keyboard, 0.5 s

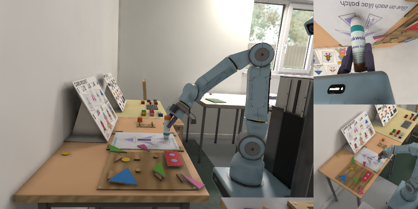R 74 273 915, -54 81 -23, 42 2 -91, 29. Base. Camera 349, 1 19 98, 100 -6 0

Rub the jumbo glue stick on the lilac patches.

> a10 f7 w6 x29
